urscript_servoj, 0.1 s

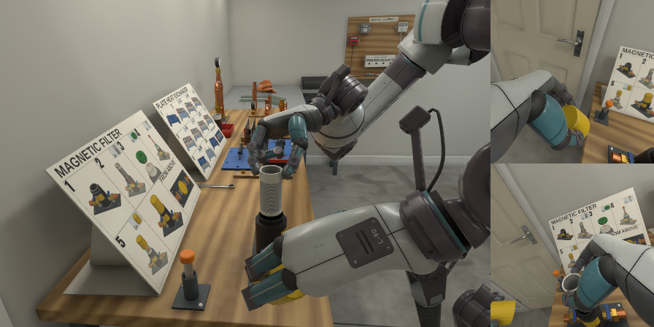R joints 53 23 -41 126 2 -80 105, 701 28 210, 46 66 -60, 82 -57 0, 23, tips 21 28 153, 22 88 155, 9 55 79. L joints 129 65 -125 106 63 -18 86, 772 266 178, 12 -63 -77, -98 -18 0, 50, tips 22 -23 153, 30 -92 154, 6 -94 154. Torso joints 465. Base. Camera 900 554 457, -25 -89 -39, -96 28 -3
servoj([0.9235, 0.4071, -0.7076, 2.2073, 0.0326, -1.3937, 1.8274]) # right
rq_move(206) # right
set_thumb([0.021, 0.028, 0.153]) # right
set_index([0.022, 0.088, 0.155]) # right
set_middle([0.009, 0.055, 0.079]) # right
servoj([2.2509, 1.1329, -2.1796, 1.8564, 1.0972, -0.3057, 1.5027]) # left
rq_move(148) # left
set_thumb([0.022, -0.023, 0.153]) # left
set_index([0.030, -0.092, 0.154]) # left
set_middle([0.006, -0.094, 0.154]) # left
set_torso([0.465])
set_base([0.000, 0.000, 0.0000])

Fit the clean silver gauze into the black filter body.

servoj([0.9182, 0.4064, -0.7093, 2.2021, 0.0272, -1.3849, 1.8281]) # right
rq_move(238) # right
set_thumb([0.022, 0.036, 0.152]) # right
set_index([0.023, 0.079, 0.153]) # right
rq_move(180) # left
set_thumb([0.023, -0.041, 0.150]) # left
set_index([0.029, -0.081, 0.152]) # left
set_middle([0.007, -0.086, 0.152]) # left
